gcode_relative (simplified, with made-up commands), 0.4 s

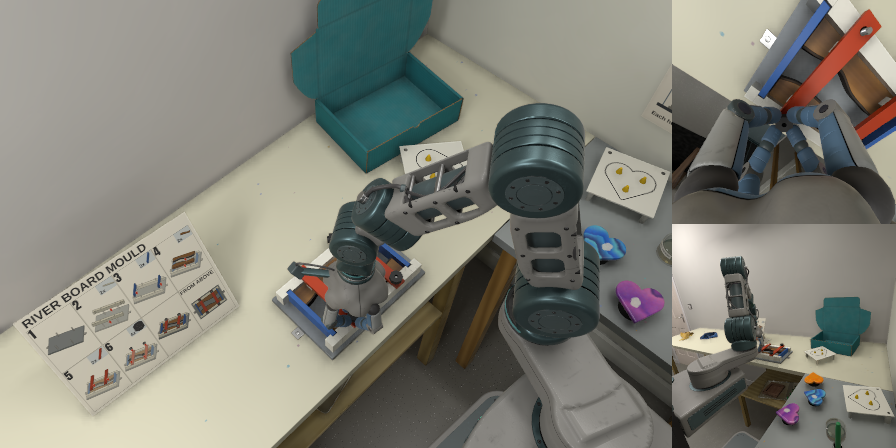R 448 115 68, 0 0 -100, -5 -100 0, 17, tips 0 -18 156, 19 0 157, 0 18 157, -18 0 157. Base. Camera 111 435 1049, 43 -35 -83, -65 -76 -1

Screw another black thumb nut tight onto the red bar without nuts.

G91 G1 X-0.2 Y0.4 Z0.0 A0.1 B0.0 C-23.5 S27.6
M100 (thumb) 0.0 -18.3 6.3
M100 (index) 28.1 1.0 12.3
M100 (middle) 0.0 27.2 11.2
M100 (ring) -27.3 1.0 12.2
